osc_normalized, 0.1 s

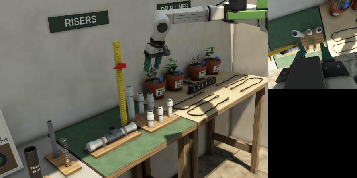R 895 -119 284, 35 -14 -93, -35 -94 1, 54. Base. Camera 276 982 619, 52 -79 -33, -85 -53 -8

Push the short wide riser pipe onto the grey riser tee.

[0.060, -0.067, -0.100, -0.021, -0.051, -0.023, -0.15, 0.000, 0.000, 0.000]
